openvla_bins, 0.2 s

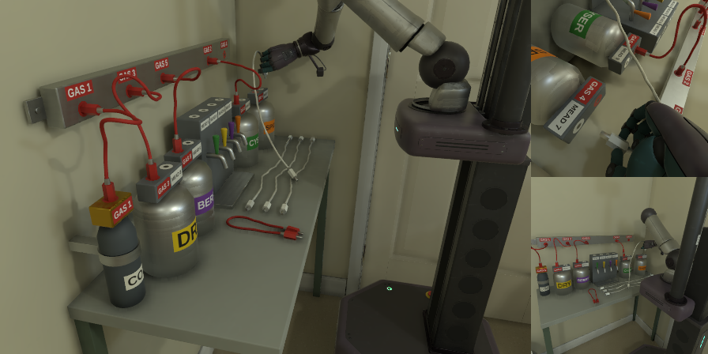R -14 -381 1398, -73 10 67, -56 47 -68, 4, tips 19 33 106, 18 59 108, 6 45 63, -10 43 56, -22 42 51. Base. Camera 508, 0 -91 -41

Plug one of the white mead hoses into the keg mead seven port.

124 121 130 125 129 137 0 128 128 128 128 128 128 128 128 128 128 128 128 128 128 128 128 128 128
